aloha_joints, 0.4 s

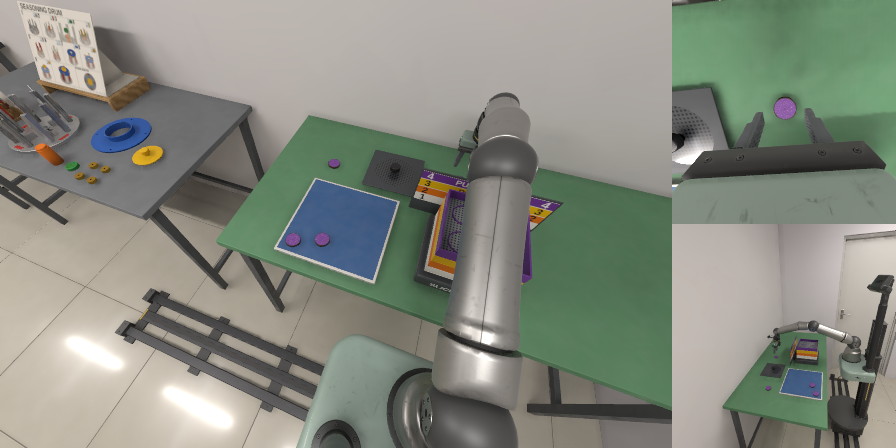R joints -8 62 -20 50 20 62 -9, 770 -2 77, 14 0 -99, 0 -100 0, 58. Torso joints 508. Base. Camera -1 176 688, 53 20 -83, 36 -93 0
[-0.140, 1.080, -0.351, 0.880, 0.351, 1.086, -0.155, 0.53, 0.508, 0.000, 0.000, 0.000]

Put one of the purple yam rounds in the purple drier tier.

[-0.141, 1.087, -0.347, 0.896, 0.352, 1.062, -0.158, 0.53, 0.508, 0.000, 0.000, 0.000]
